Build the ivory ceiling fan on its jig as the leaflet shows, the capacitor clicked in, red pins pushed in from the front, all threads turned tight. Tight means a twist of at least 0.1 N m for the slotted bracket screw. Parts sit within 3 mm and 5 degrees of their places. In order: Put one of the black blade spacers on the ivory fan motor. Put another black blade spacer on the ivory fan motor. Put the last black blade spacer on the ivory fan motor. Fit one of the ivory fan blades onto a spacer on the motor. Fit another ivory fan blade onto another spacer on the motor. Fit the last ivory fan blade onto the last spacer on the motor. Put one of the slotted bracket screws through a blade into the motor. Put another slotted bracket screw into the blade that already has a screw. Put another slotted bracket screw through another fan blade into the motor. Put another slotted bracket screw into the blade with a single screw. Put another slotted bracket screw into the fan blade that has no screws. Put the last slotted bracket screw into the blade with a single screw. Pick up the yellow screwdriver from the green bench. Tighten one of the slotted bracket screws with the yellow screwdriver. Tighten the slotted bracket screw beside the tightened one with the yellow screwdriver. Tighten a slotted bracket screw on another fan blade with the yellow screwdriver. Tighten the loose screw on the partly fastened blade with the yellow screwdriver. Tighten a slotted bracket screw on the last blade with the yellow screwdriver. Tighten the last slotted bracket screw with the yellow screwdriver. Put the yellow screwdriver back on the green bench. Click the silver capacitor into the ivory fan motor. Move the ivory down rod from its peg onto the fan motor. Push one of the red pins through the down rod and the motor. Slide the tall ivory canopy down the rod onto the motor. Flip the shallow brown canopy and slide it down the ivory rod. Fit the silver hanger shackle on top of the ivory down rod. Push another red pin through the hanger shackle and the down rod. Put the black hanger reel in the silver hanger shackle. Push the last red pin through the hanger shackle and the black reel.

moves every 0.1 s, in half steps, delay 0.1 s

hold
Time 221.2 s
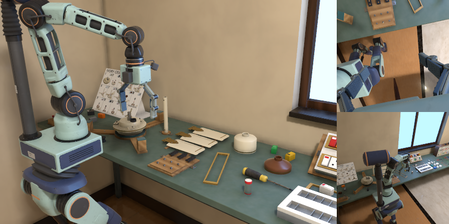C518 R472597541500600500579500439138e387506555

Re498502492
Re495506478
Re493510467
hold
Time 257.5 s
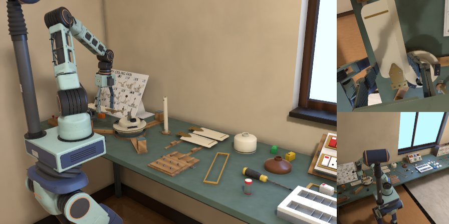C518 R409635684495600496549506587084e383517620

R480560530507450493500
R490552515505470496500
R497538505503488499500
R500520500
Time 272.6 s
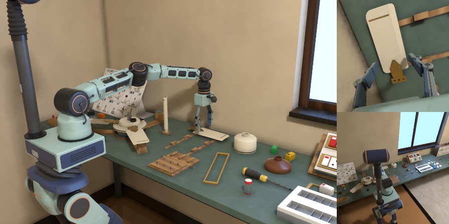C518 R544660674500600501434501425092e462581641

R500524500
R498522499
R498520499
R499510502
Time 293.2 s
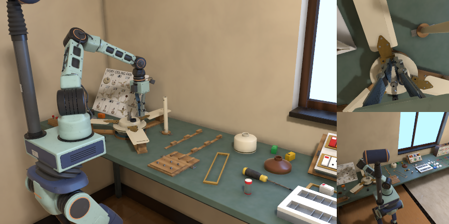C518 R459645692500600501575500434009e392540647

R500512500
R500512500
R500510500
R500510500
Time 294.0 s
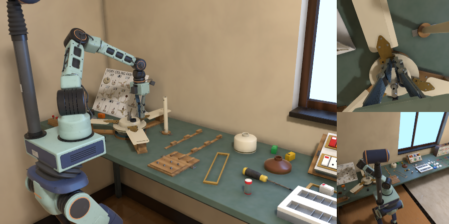C518 R458647692500600501575500434009e392541648

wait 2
R502500501
hold
R501500503
R499500502
R498500499
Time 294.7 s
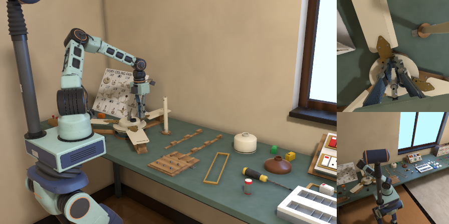C518 R459647693500600501575500434009e392541648

hold
R499500497
hold
R501500498
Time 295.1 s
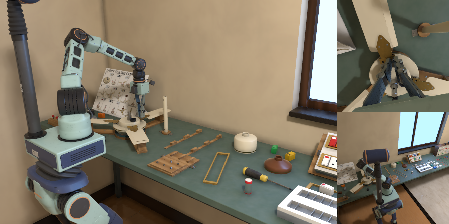C518 R458647692500600501575500434009e392540647

hold
R502500501
hold
hold
hold
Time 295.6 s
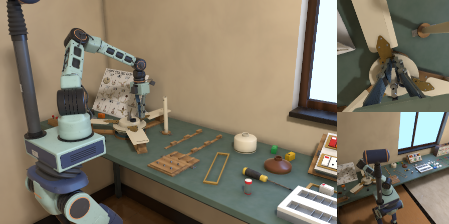C518 R459647692500600501575500434009e392541648

R499500502
hold
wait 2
R500504500
R500508500
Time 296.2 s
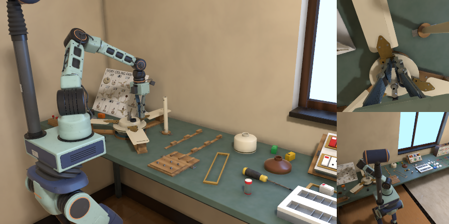C518 R458647693500600501575500434009e392541648

R501510498
R500500500
hold
hold
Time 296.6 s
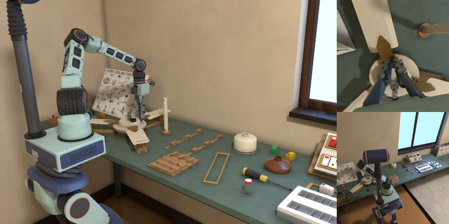C518 R458648693500600501575501434009e392541648

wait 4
R502500501
hold
R499500502
R496500499
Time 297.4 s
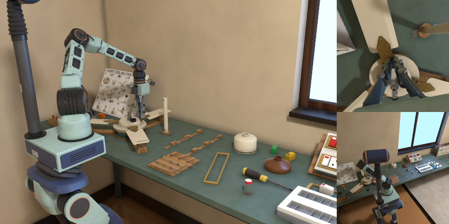C518 R459648693500600501575500434009e392541648

R497500498
R498500496
R501500496
R502500494
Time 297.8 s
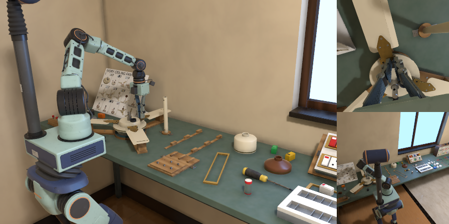C518 R458648693500600501575501434009e392540648

R503500495
R503500499
R502500501
R499500502498500499500
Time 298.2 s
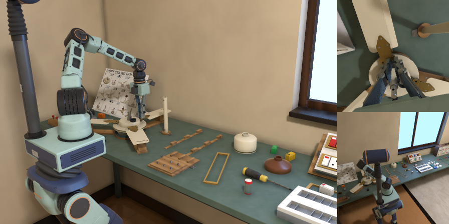C518 R459648692500600501575501434009e392540648

hold
hold
R500500500
hold
hold
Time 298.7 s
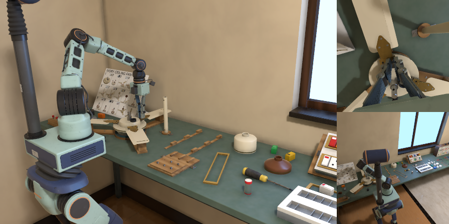C518 R459648693500600500575500434009e392541648

R500502500
R500506500
R500508500
R497508498
R498500499
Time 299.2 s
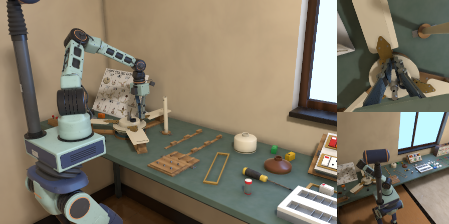C518 R459648693501600501575500434009e392541648

hold
hold
R498500499500500500500
hold
hold
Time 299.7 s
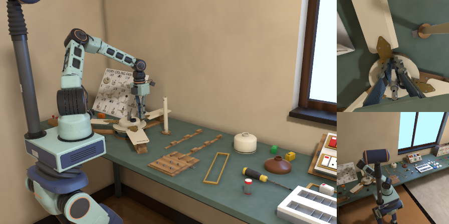C518 R459648693501600501575500434009e392541648

R497500498499500502508
hold
hold
hold
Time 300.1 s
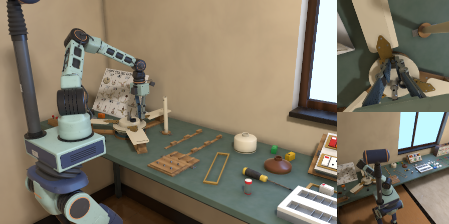C518 R458648693500600500575500434017e392541648

R503490499
R504470498502502501500
R513462480502510504500
R532470447503522507500
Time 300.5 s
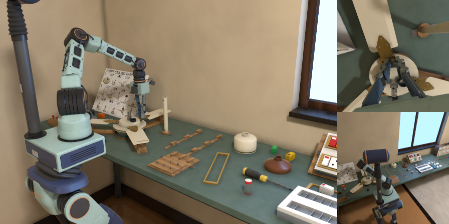C518 R459646692500600501574500433017e392539647

R549484417505530508500e532472480
R554492402505532508500e535474480
R554496395501532506500e539476480
R553500389499530504500e540482483
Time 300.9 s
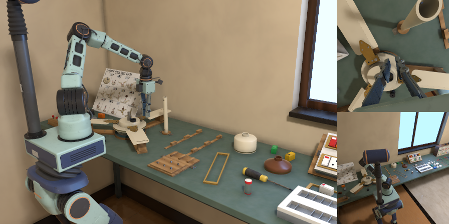C518 R470641673495600505557507418017e401532641

R550504387498530503500e539486485
R547508387499530502500e540490486
R545510386497528501500e543494490
R543512383496528499500e546498492
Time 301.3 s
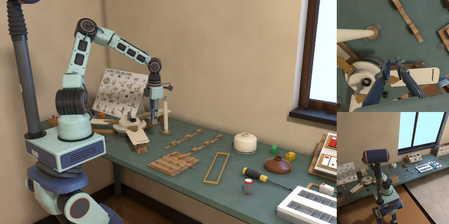C518 R480642652494600506539508408017e408529638

R540514383496528499500e550502492
R539516385496528499500e555506493
R537518385496528499500e559510491
R535520384494528498500e561512490
